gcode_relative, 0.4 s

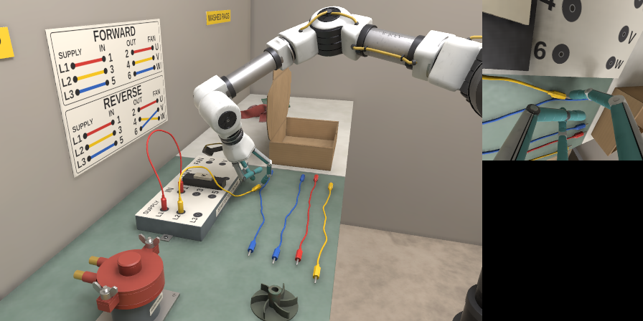R 555 -305 28, -17 -52 -84, -26 -80 54, 38, tips 0 36 180, 17 10 199, -18 10 199. Base. Camera 313 638 514, 27 -88 -40, -96 -29 0

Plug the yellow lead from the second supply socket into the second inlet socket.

G91 G1 X4.8 Y11.2 Z-11.6 A0.0 B0.2 C-0.6 S37.4
